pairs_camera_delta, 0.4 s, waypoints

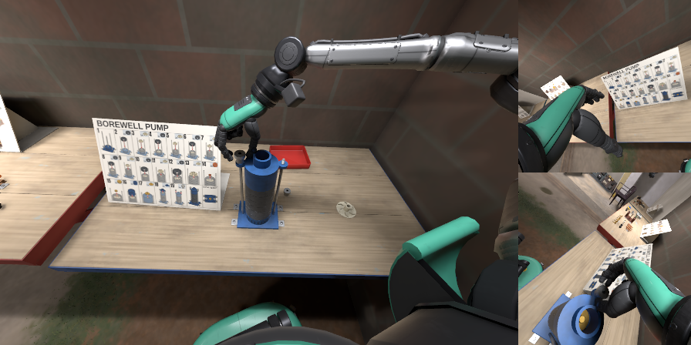R -49 -46 421, -3 71 70, -99 6 -10, 31, tips 15 23 124, 24 69 125, 6 69 125, -10 42 60, -22 41 54. L -364 -76 188, -4 69 72, 34 69 -64, 96, tips 15 12 123, 21 -106 124, 4 -106 125, -13 -107 122, -28 -104 102. Base. Head -20 40. Camera 1307, 4 -69 -72

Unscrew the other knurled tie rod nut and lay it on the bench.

R: position x=-1 y=+1 z=+0 rotation rx=-0.9 ry=+27.2 rz=+27.8 grip=-1 thumb thumb_x=+0 thumb_y=+1 thumb_z=+0 index index_x=+0 index_y=+0 index_z=+0 middle middle_x=+0 middle_y=+0 middle_z=+0 ring ring_x=+0 ring_y=+0 ring_z=+3 little little_x=+1 little_y=-1 little_z=+5 | L: position x=+0 y=+0 z=+0 | base forward=+0 left=+0 turn_left=+0.0
